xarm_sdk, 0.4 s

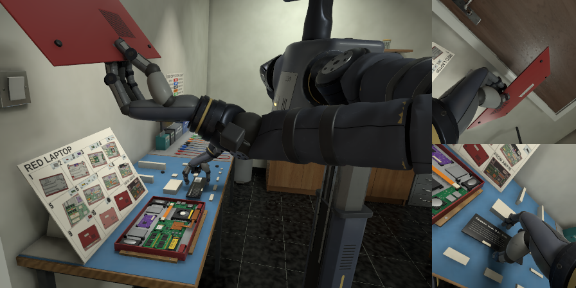R 342 -311 37, 0 0 -100, 98 -20 0, 69, tips 15 5 124, 24 88 126, 6 89 126, -10 40 66, -21 40 59. L 482 321 533, 49 -14 86, -86 3 50, 0, tips 15 -41 124, 20 -53 125, 3 -50 124, -11 -47 118, -28 -53 108. Base. Camera 384 724 522, -11 -95 -29, -99 10 4
right.set_servo_cartesian([341.8, -311.4, 37.2, 179.8, 0.0, 78.7])
right.set_gripper_position(609)
right.move_thumb(14.9, 4.9, 124.1)
right.move_index(23.8, 88.4, 125.5)
right.move_middle(6.0, 88.9, 125.6)
right.move_ring(-10.0, 39.8, 66.1)
right.move_little(-21.1, 39.6, 59.4)
left.set_servo_cartesian([482.1, 320.8, 533.3, 30.3, -6.0, 84.7])
left.set_gripper_position(0)
left.move_thumb(15.0, -40.8, 123.7)
left.move_index(20.1, -53.1, 124.6)
left.move_middle(3.1, -50.1, 124.5)
left.move_ring(-11.2, -46.9, 118.1)
left.move_little(-27.5, -53.2, 108.2)
base.move(0.0, 0.0, 0.0)

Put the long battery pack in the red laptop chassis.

right.set_servo_cartesian([342.7, -315.5, 21.1, 179.9, 0.0, 78.2])
right.set_gripper_position(610)
right.move_thumb(14.9, 4.8, 124.4)
right.move_index(23.9, 88.6, 125.5)
right.move_middle(6.0, 88.8, 125.6)
right.move_ring(-10.0, 39.7, 66.1)
right.move_little(-20.9, 39.6, 59.5)
left.set_servo_cartesian([481.9, 320.7, 533.8, 30.1, -6.0, 84.7])
left.move_thumb(17.1, -79.3, 100.2)
left.move_index(18.7, -29.5, 111.6)
left.move_middle(5.4, -37.2, 117.6)
left.move_ring(-11.2, -45.2, 117.2)
base.move(0.2, 0.0, 0.0)
